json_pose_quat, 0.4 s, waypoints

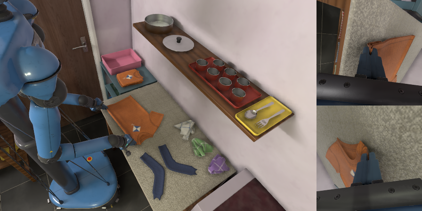R 397 -194 28, 63 9 -77, -76 -11 -64, 3. L 343 196 28, 64 8 -77, 76 11 64, 4. Base. Camera 138 -785 1147, 39 54 -75, 85 -52 7
{"right": {"position": [0.397, -0.194, 0.028], "rotation": [0.259, -0.711, 0.614, -0.222], "gripper": 0.003}, "left": {"position": [0.343, 0.196, 0.028], "rotation": [0.227, 0.618, 0.708, 0.256], "gripper": 0.004}, "base": [0.000, 0.000, 0.000]}

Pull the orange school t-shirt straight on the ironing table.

{"right": {"position": [0.398, -0.194, 0.029], "rotation": [0.258, -0.712, 0.614, -0.222], "gripper": 0.018}, "left": {"rotation": [0.226, 0.618, 0.708, 0.255], "gripper": 0.018}}
